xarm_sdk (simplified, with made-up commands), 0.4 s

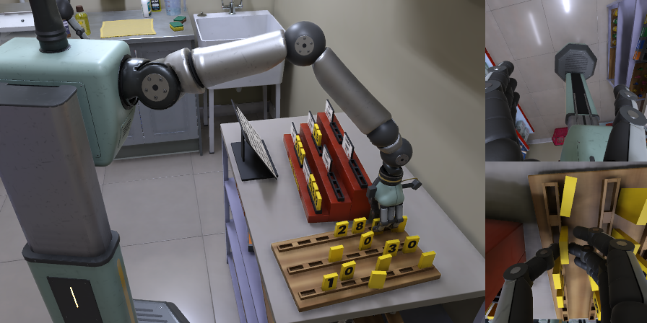R 57 -821 72, 0 -1 -100, -93 -37 0, 6, tips 0 -15 145, 23 18 147, 0 9 146, -23 18 147. L 381 150 433, 0 0 -100, 0 -100 0, 126, tips 0 76 145, 23 -74 147, 0 -74 147, -23 -74 147. Base. Camera -849 -524 890, 82 8 -57, 9 -100 0
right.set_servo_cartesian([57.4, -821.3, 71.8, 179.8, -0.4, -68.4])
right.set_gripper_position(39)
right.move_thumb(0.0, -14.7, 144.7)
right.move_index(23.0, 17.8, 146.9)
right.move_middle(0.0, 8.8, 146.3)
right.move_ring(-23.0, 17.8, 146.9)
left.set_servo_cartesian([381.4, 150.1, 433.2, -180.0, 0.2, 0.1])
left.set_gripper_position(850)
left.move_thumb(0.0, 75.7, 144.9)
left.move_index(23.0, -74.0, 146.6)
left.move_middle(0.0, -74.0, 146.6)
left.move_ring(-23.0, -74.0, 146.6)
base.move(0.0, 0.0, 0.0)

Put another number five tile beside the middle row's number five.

right.set_servo_cartesian([64.3, -818.1, 119.5, 179.6, -0.4, -73.8])
right.set_gripper_position(0)
right.move_thumb(0.0, -10.1, 143.0)
right.move_index(23.0, 18.4, 146.6)
right.move_middle(0.0, 0.7, 142.9)
right.move_ring(-23.0, 18.4, 146.6)
left.set_servo_cartesian([381.4, 150.1, 433.2, -180.1, 0.1, 0.1])
